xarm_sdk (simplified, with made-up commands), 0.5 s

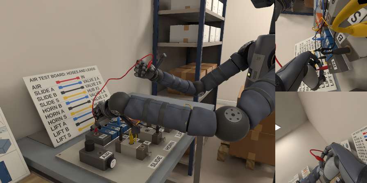R 562 126 1136, -36 93 6, 85 30 43, 0, tips 17 36 105, 19 56 107, 6 45 63, -10 42 56, -22 42 51. L 753 262 923, 76 -1 -64, -1 100 -3, 1, tips 18 -34 106, 19 -55 109, 6 -45 62, -10 -43 56, -22 -42 50. Base. Camera 449 938 1251, 18 -95 -25, -98 -19 0
right.set_servo_cartesian([561.8, 126.0, 1136.5, 82.1, -64.0, -151.8])
right.set_gripper_position(0)
right.move_thumb(17.4, 35.6, 105.5)
right.move_index(18.8, 55.7, 107.3)
right.move_middle(6.1, 45.2, 62.7)
right.move_ring(-10.3, 42.0, 56.2)
right.move_little(-21.9, 42.2, 51.0)
left.set_servo_cartesian([753.1, 262.5, 923.3, -177.6, 49.8, -177.8])
left.set_gripper_position(5)
left.move_thumb(17.6, -34.4, 106.4)
left.move_index(18.8, -54.6, 108.6)
left.move_middle(6.4, -45.2, 62.3)
left.move_ring(-9.9, -43.2, 55.9)
left.move_little(-21.9, -41.9, 50.5)
base.move(0.0, 0.0, 0.0)

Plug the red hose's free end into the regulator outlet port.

right.set_servo_cartesian([561.7, 126.2, 1136.5, 82.1, -64.0, -151.8])
right.move_thumb(19.7, 54.2, 94.8)
right.move_index(22.8, 37.3, 93.9)
right.move_middle(6.1, 45.4, 62.7)
right.move_ring(-10.3, 43.0, 55.2)
right.move_little(-21.2, 41.3, 51.4)
left.set_servo_cartesian([752.9, 262.7, 915.3, -177.5, 49.8, -177.7])
left.set_gripper_position(0)
left.move_thumb(20.6, -54.3, 93.6)
left.move_index(23.7, -33.1, 92.4)
left.move_middle(6.4, -45.3, 62.3)
left.move_ring(-10.1, -42.6, 55.7)
left.move_little(-21.3, -41.5, 50.8)
